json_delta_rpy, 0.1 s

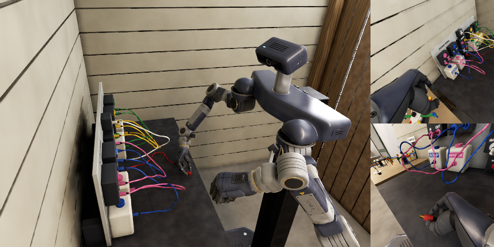R 345 -231 38, -33 63 -70, 91 41 -6, 4, tips 14 33 124, 16 59 125, 7 45 63, -10 43 56, -22 42 51. L 406 343 441, 12 -25 -96, -88 43 -22, 12, tips 15 -28 124, 16 -66 125, 6 -44 75, -10 -40 66, -21 -39 59. Base. Camera 659 848 1014, -23 -83 -51, -97 25 2

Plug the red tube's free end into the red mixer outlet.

{"right": {"position": {"x": 3.4, "y": -1.2, "z": 2.5}, "rotation": {"roll": -0.4, "pitch": 0.6, "yaw": -1.8}, "grip": 0.00}}
